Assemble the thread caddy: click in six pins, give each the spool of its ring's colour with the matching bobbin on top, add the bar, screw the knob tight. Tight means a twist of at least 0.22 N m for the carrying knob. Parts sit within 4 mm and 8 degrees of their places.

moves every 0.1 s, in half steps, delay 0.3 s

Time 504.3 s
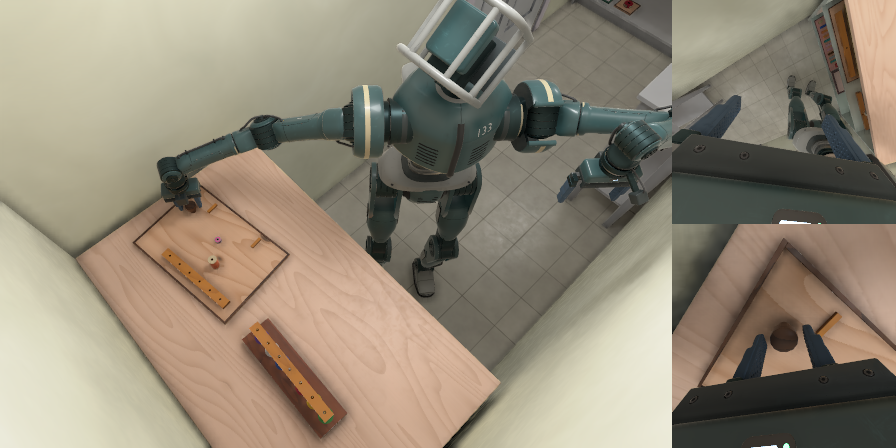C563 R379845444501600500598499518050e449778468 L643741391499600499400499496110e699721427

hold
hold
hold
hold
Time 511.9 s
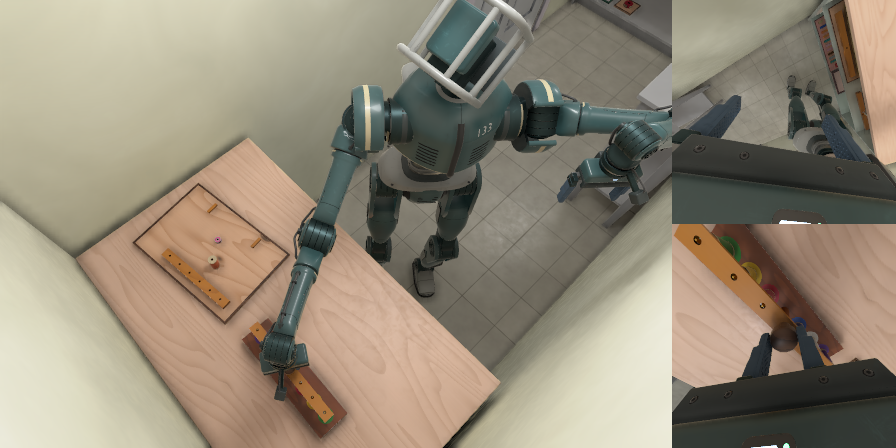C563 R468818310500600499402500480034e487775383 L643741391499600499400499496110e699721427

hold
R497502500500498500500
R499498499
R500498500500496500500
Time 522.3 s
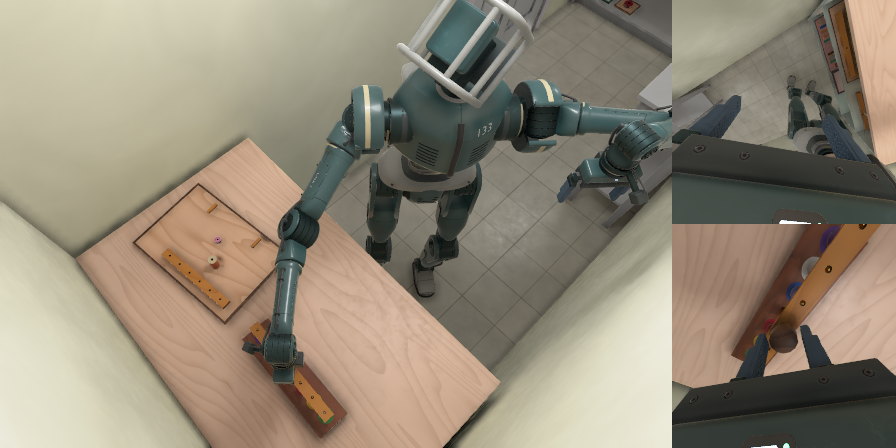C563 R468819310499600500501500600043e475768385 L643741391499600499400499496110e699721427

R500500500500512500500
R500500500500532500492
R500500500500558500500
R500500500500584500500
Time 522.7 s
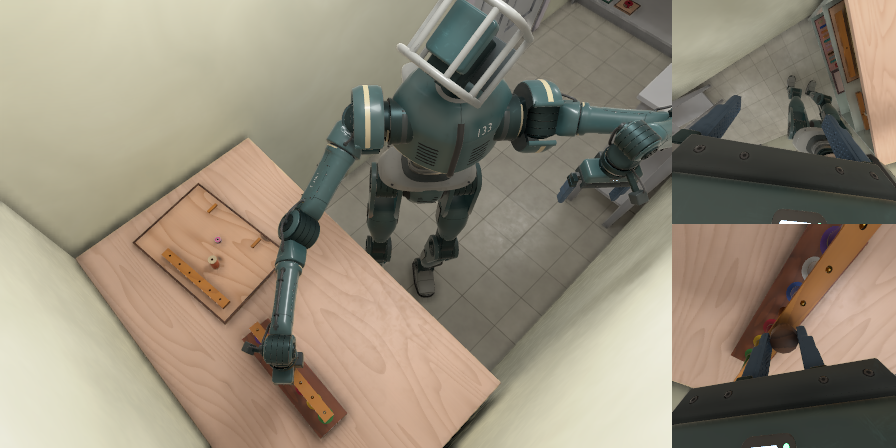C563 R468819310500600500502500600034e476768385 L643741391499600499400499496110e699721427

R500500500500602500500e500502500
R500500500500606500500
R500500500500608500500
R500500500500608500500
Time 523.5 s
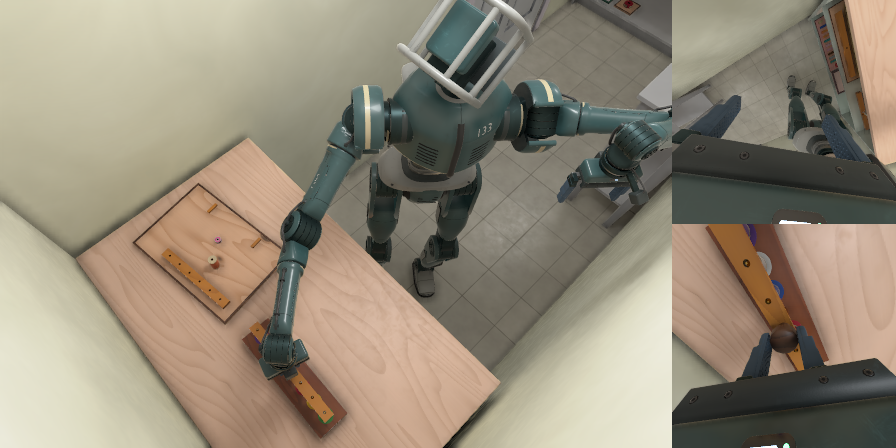C563 R468819310500600500596500529034e477770385 L643741391499600499400499496110e699721427

R499500499500606500500
R499500499499606501500
R499500499499608501500
R499500499500608500500
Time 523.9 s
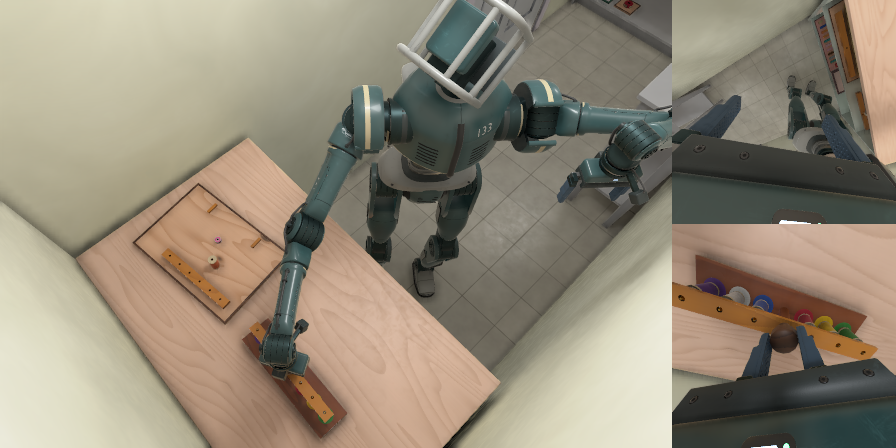C563 R468819310500600500588500453034e479771384 L643741391499600499400499496110e699721427

R499500499500606500500
R497500500500606500500
R497500500501606501500
R497500500501608501500e505500497
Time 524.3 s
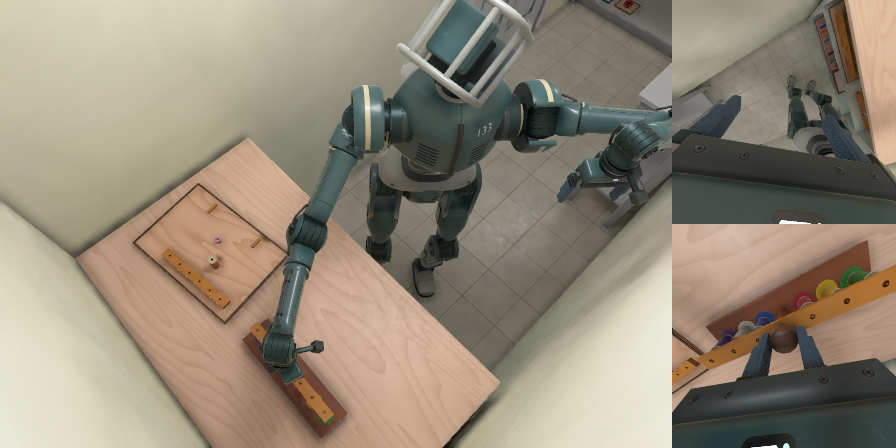C563 R468819310500600500530500405034e482773384 L643741391499600499400499496110e699721427

R497500500500608500500
R497500500500606500500
R497500500501606501500
R497500500501606501500
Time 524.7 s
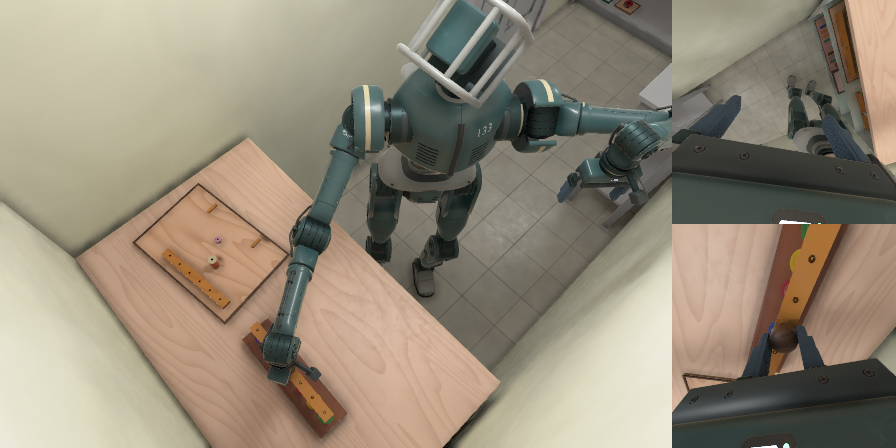C563 R468819310500600500454500411034e483774384 L643741391499600499400499496110e699721427

R497500500500594500500
R499500501500576500500
R499500501500548500500
R499500501500520500500
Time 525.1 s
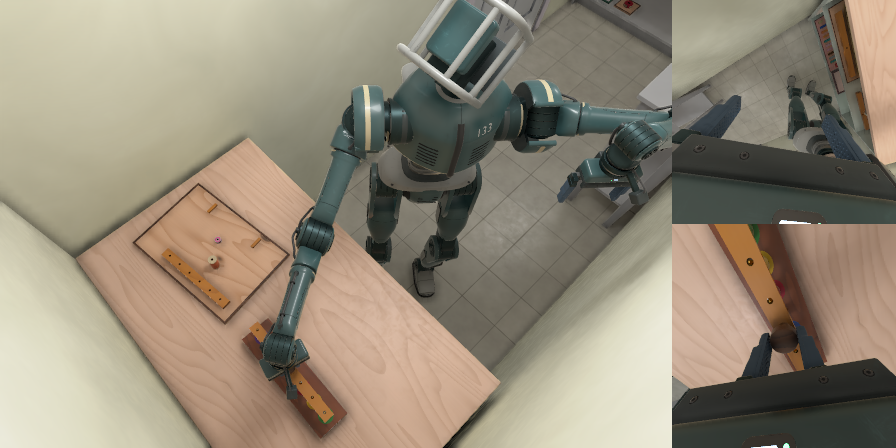C563 R468819310500600500406500467034e486775383 L643741391499600499400499496110e699721427

R499500501500506500500
hold
hold
R499500501500498500510
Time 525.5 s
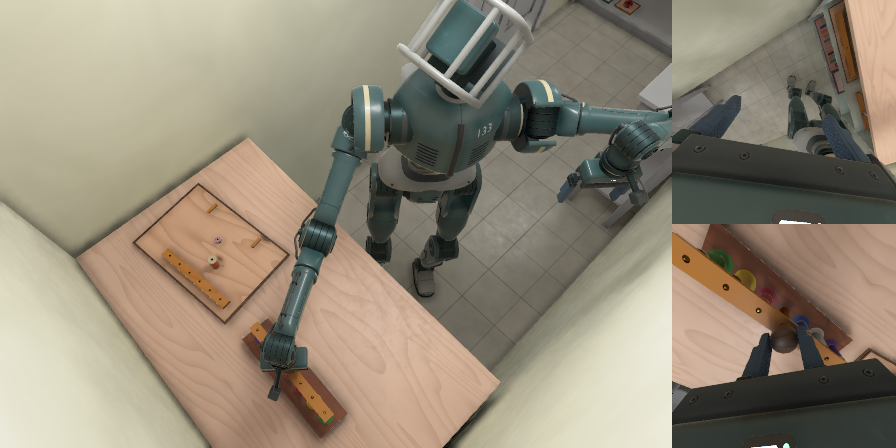C563 R468819310500600500400500496034e487775382 L643741391499600499400499496110e699721427

hold
hold
hold
R500500500500488500500
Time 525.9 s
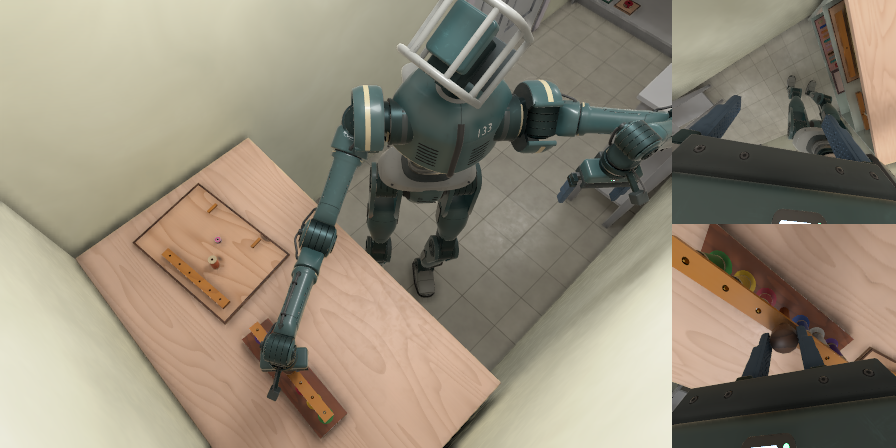C563 R468819310500600500400500497040e487775383 L643741391499600499400499496110e699721427

R500500500500468500500
R500500500500440500500
R500500500500414500500
R500500500500400500500
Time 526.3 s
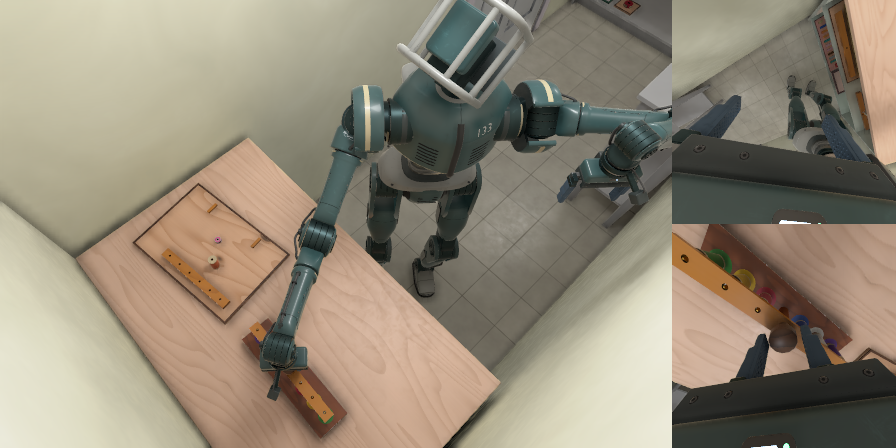C563 R468819310500600500400500490044e486775383 L643741391499600499400499496110e699721427

R501500499500396500500
R501500499500394500500
R500500500500394500500
R500500500500394500500e483492504
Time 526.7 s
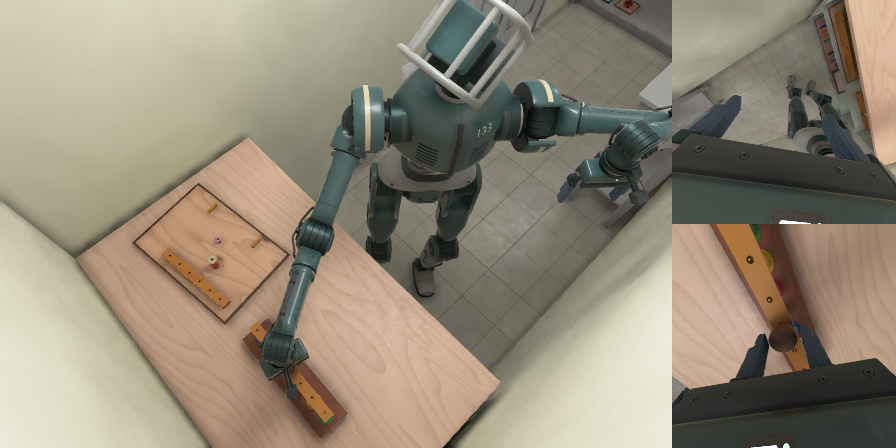C563 R468819310500600500425499433044e484774383 L643741391499600499400499496110e699721427

R500500500500392500500
R499500501500394500500
R501498499500394500500
R500498500500394500500
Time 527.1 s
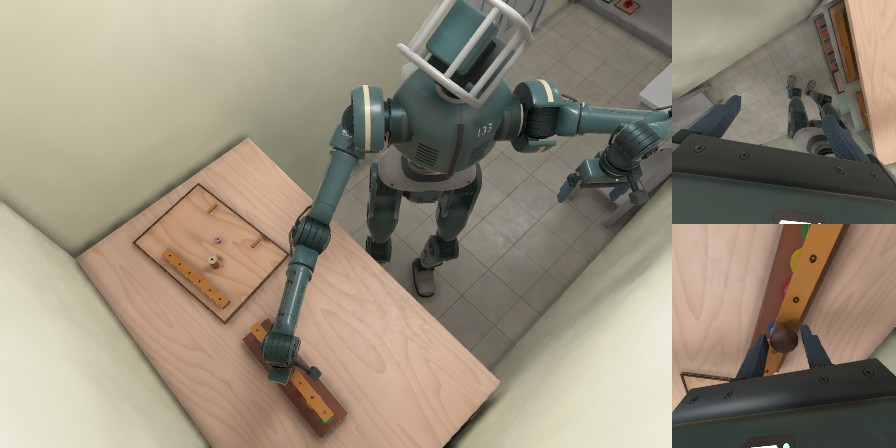C563 R468819310500600500494500400044e481773384 L643741391499600499400499496110e699721427

R500500500500394500500
R500502500500394500500
R500500500500394500500
R500500500500394500500
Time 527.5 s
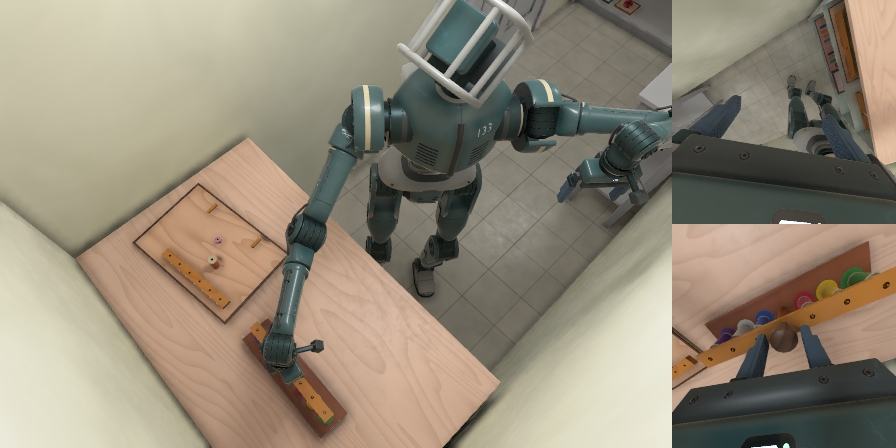C563 R468819310500600499565500424044e479772385 L643741391499600499400499496110e699721427

R500500500500392500500
R500500500501392501500
R500500500501394501500
R500500500500394500500
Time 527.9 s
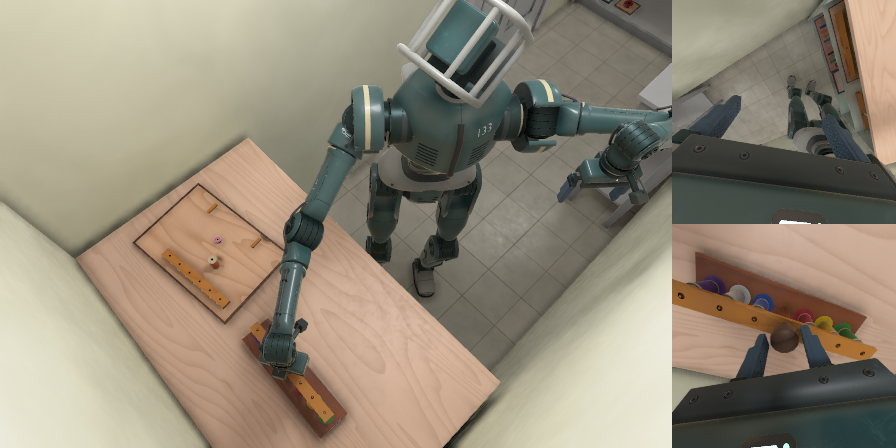C563 R468819310500600499600500492044e478771385 L643741391499600499400499496110e699721427

R500500500500394500500
R500500500500394500500
R500500500500392500500
R500500500500404500500
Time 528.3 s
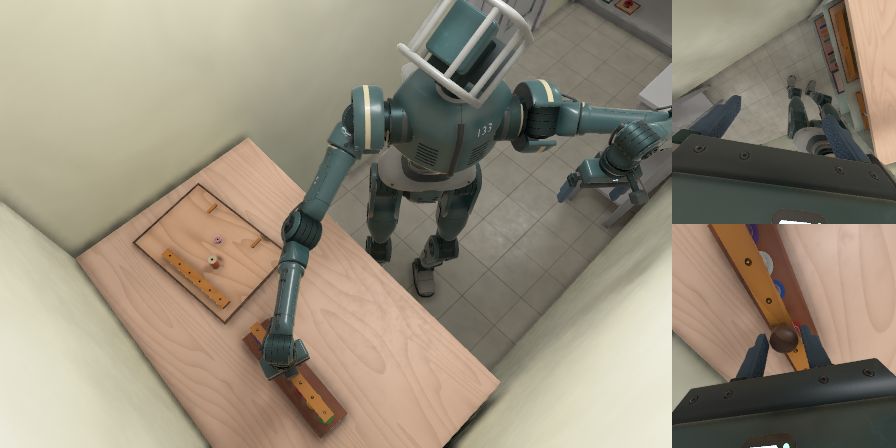C563 R468819310500600500577500564044e476769385 L643741391499600499400499496110e699721427

R501498499500426500500
R500500500500454500500
R500500500500480500500
R500500500500494500500
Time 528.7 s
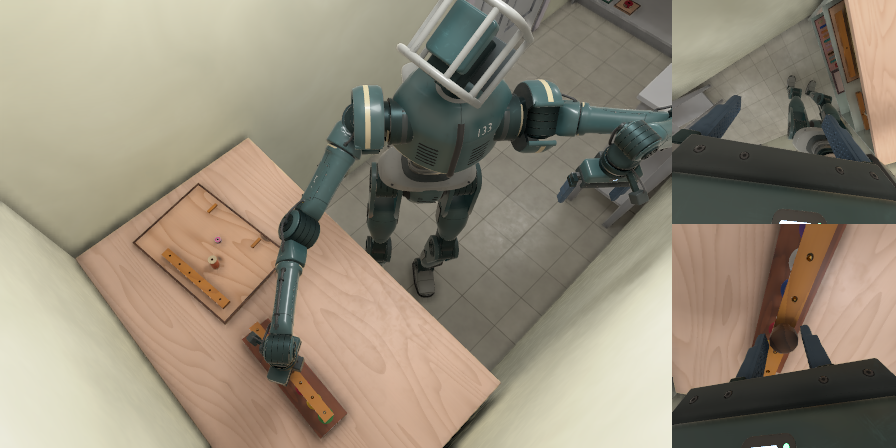C563 R468819310500600500515500599044e475768385 L643741391499600499400499496110e699721427

hold
R500500500500500500483
hold
hold
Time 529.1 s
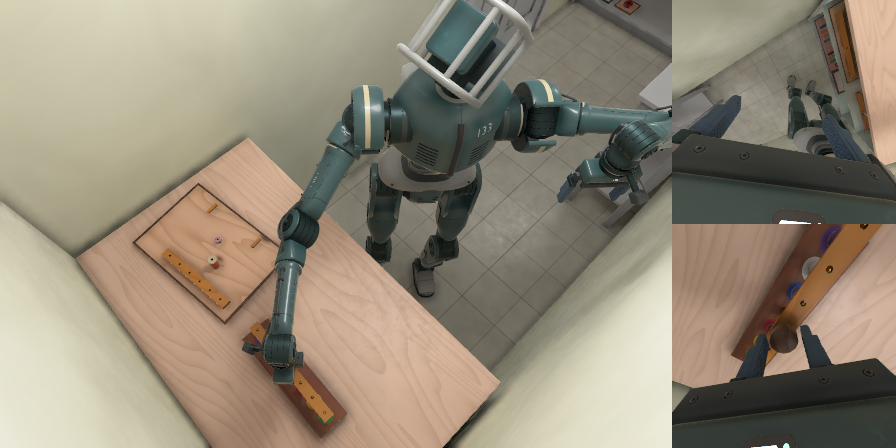C563 R468819310500600500500500600044e475768385 L643741391499600499400499496110e699721427

hold
hold
R500500500500500500492
R500500500500512500500
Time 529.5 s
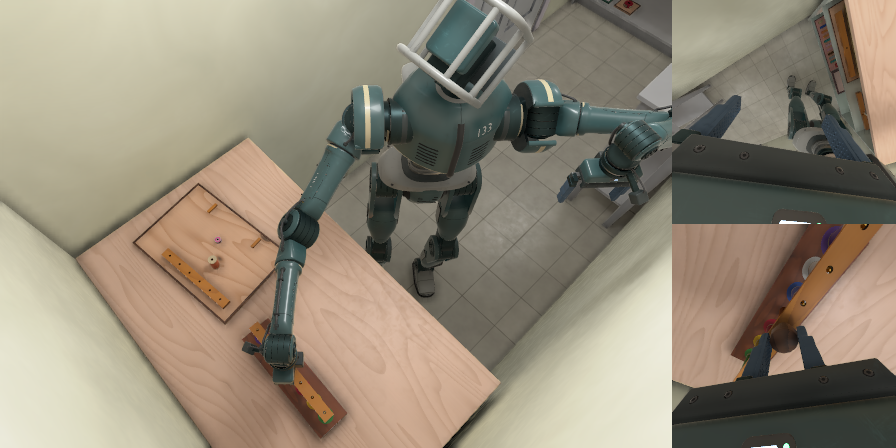C563 R468819310500600500500500600034e475768385 L643741391499600499400499496110e699721427

R500500500500534500500
R500500500500560500500
R500500500500584500500
R500500500500600500500e501500499
R500500500500606500500
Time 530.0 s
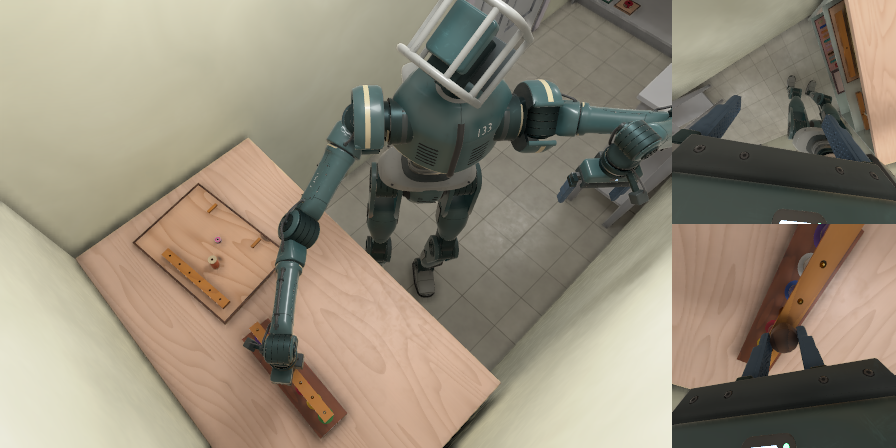C563 R468819310500600500524500597034e476768385 L643741391499600499400499496110e699721427

R500500500500606500500
R500500500500606500500
R500500500500606500500
R500500500500608500500
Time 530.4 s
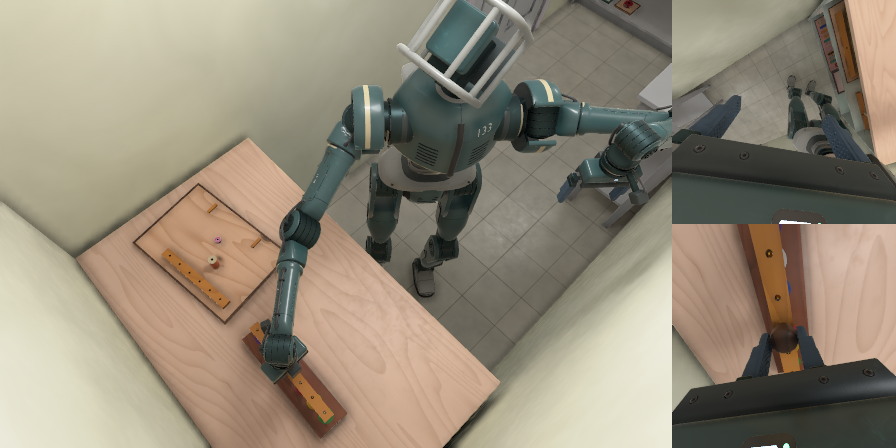C563 R468819310500600500584500555034e477769385 L643741391499600499400499496110e699721427

R500500500500606500500
R500500500500606500500
R500500500500608500500
R500500500500608500500
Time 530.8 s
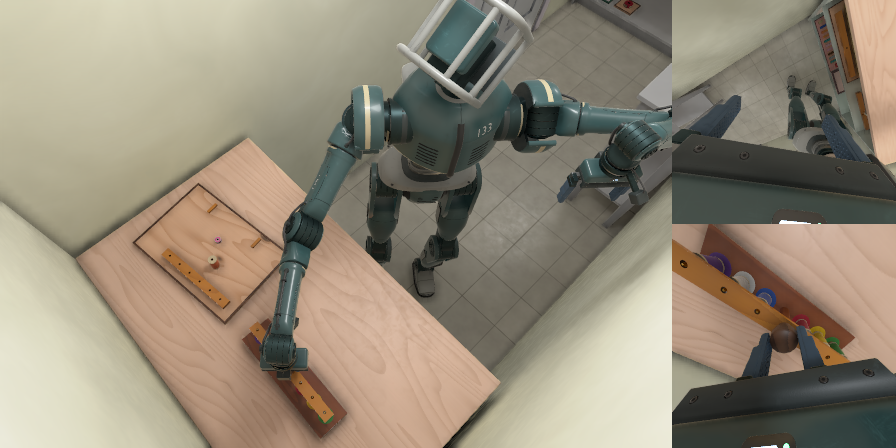C563 R468819310500600500598500481034e478771385 L643741391499600499400499496110e699721427

R500500500500608500500
R500500500500606500500
R499500499500604500500
R499500499500606500500
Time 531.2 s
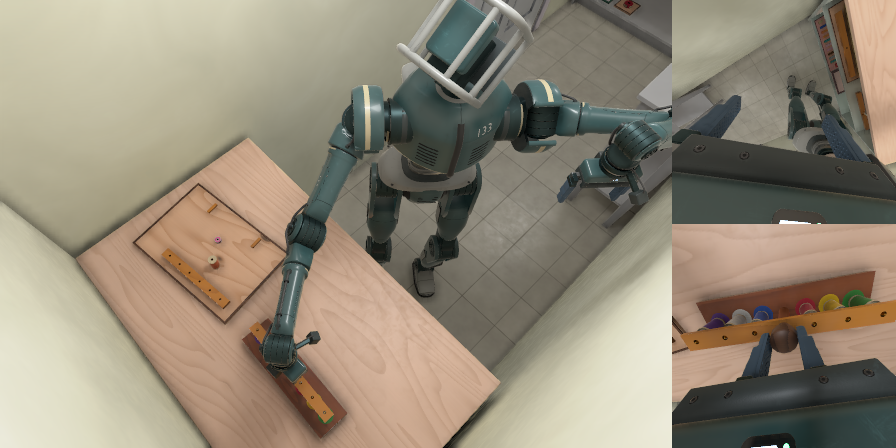C563 R468819310500600500556500417034e480772384 L643741391499600499400499496110e699721427

R497500500500606500500
R497500500500606500500e503504500
R497500500500606500500
R497500500500608500500
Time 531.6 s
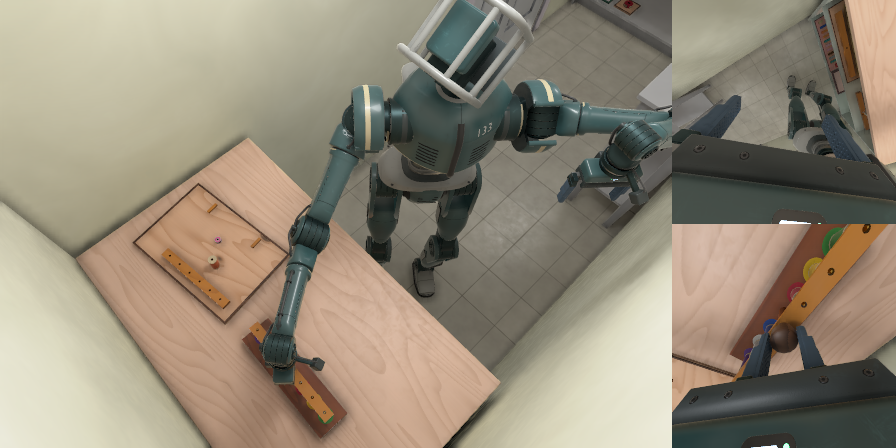C563 R468820310500600500483500402034e483773383 L643741391499600499400499496110e699721427

R497500500500606500500
R497500500501606501500
R497500500501596501500
R497500500500576500500
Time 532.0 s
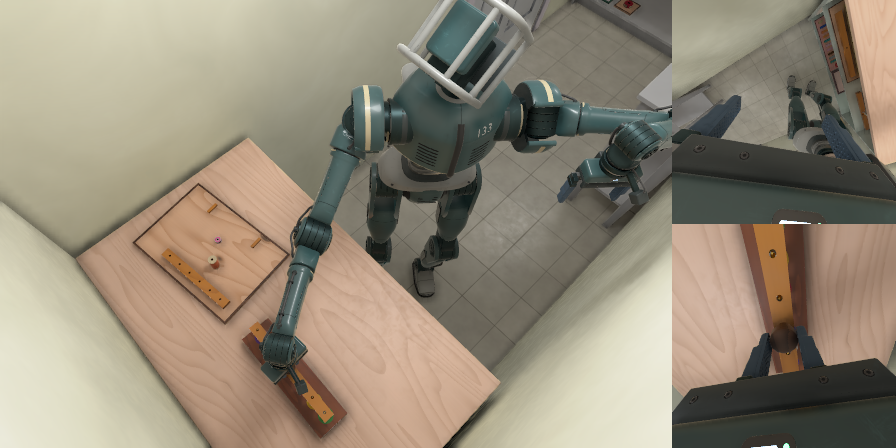C563 R468820310500600499419500442034e485774383 L643741391499600499400499496110e699721427

R497500500500548500500
R497500500500522500500
hold
hold
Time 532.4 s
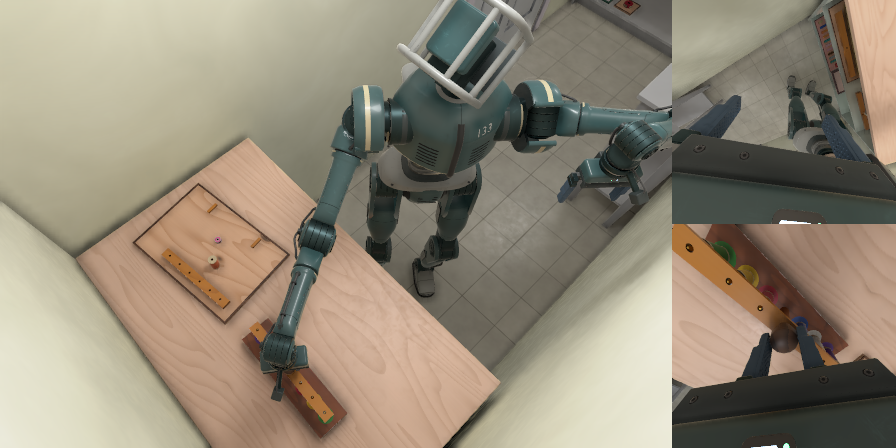C563 R468820310500600500400500493034e487775382 L643741391499600499400499496110e699721427

R499500501500498500510
hold
hold
R500500500500500500500
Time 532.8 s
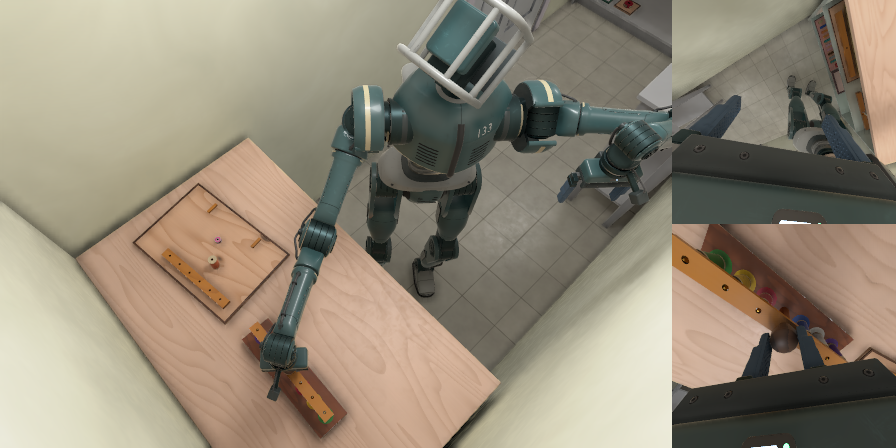C563 R468820310500600500400500496037e487775382 L643741391499600499400499496110e699721427

R500500500500496500500
R500500500500478500500
R500500500500456500500
R500500500500428500500
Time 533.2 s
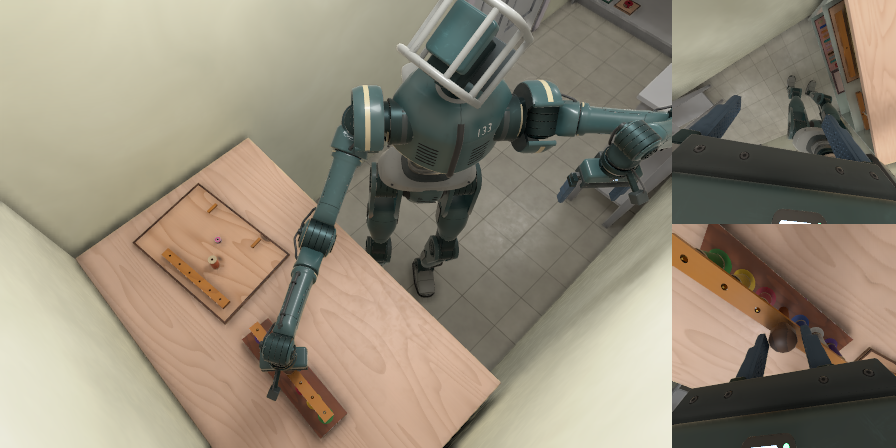C563 R468820310500600500400500495044e487775383 L643741391499600499400499496110e699721427

R501500499500406500500
R501500499500396500500
R500500500500392500500
R500500500500394500500e482492505
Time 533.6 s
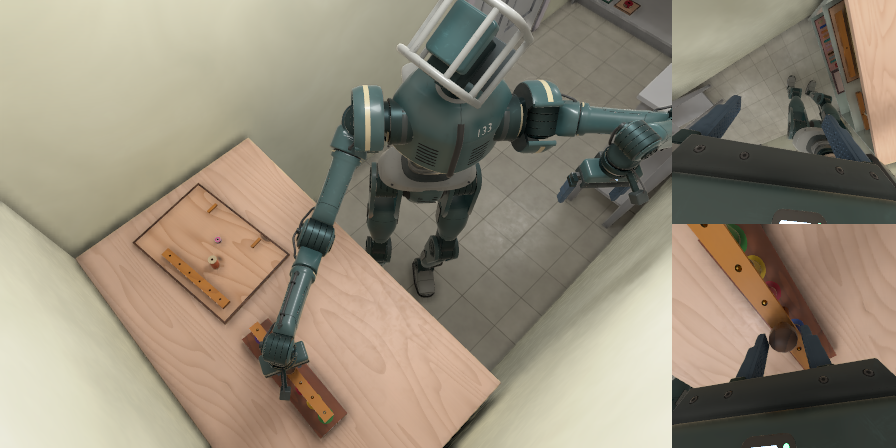C563 R468820310500600500414500449044e485774383 L643741391499600499400499496110e699721427

R500500500500394500500
R500500500500394500500
R500500500501394499500
R501500499501394499500
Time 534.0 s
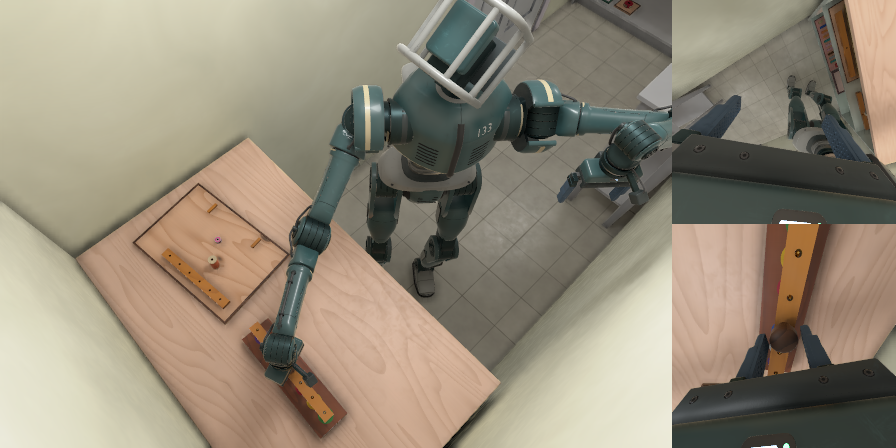C563 R468820310499600500475500403044e482773384 L643741391499600499400499496110e699721427

R500500500499394499500
R500500500499394499500
R500500500500394500500
R500500500500394500500
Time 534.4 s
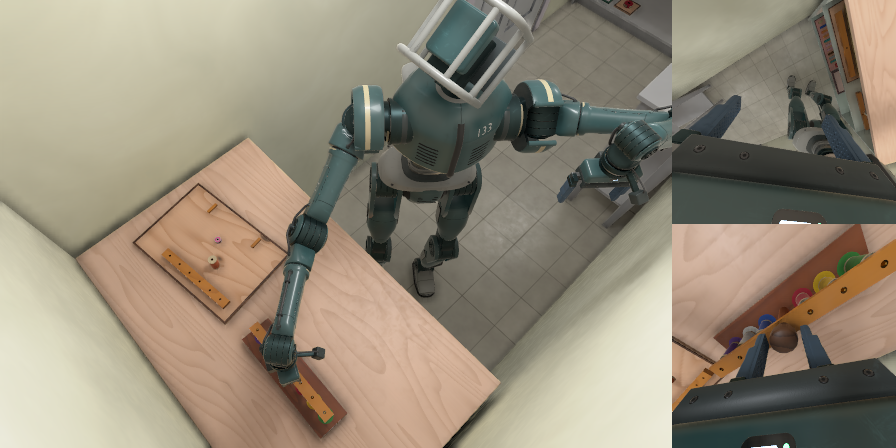C563 R468820310500600500550500413044e480772384 L643741391499600499400499496110e699721427

R500500500500394500500
R500500500500394500500
R500500500500394500500
R500500500500394500500
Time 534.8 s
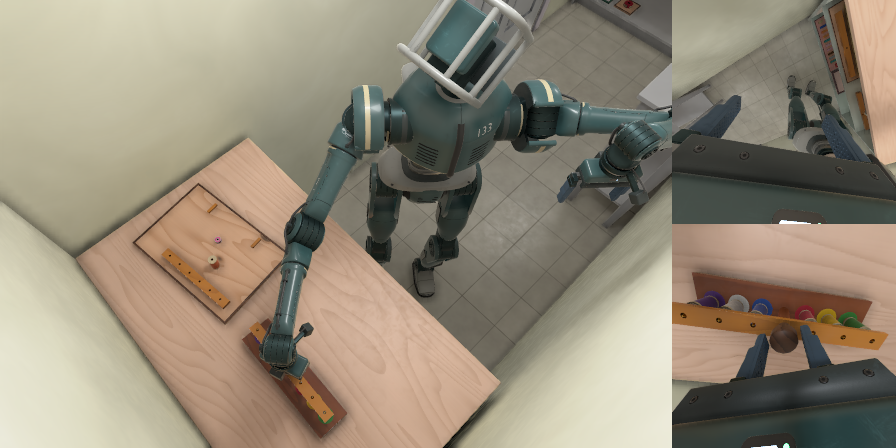C563 R468820310500600500596500473044e478771385 L643741391499600499400499496110e699721427

R500500500500394500500
R500500500500394500500
R500500500500392500500
R500500500500394500500
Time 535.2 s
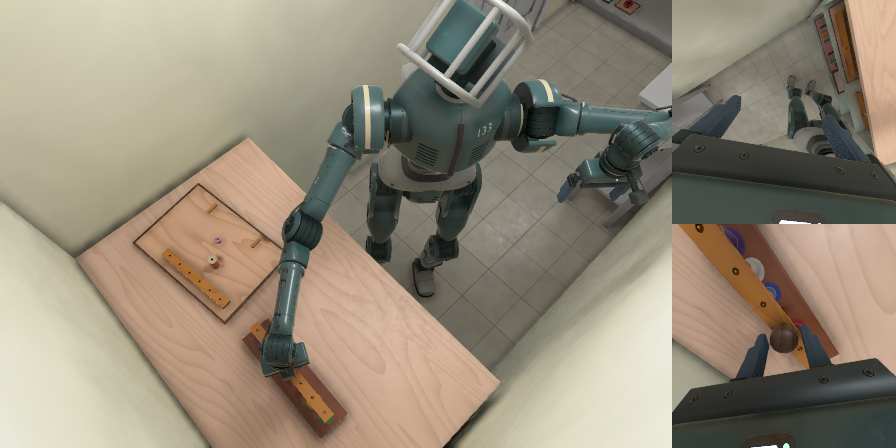C563 R468820310500600500588500548044e477769385 L643741391499600499400499496110e699721427

R500500500500398500500
R500500500500416500500
R500500500500438500500
R500500500500466500500
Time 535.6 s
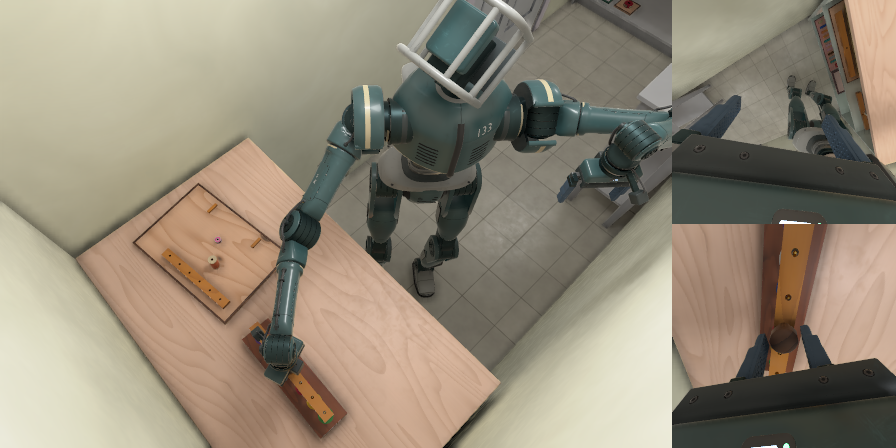C563 R468820310500600500530500595044e476768385 L643741391499600499400499496110e699721427

hold
hold
R500500500500500500483
hold
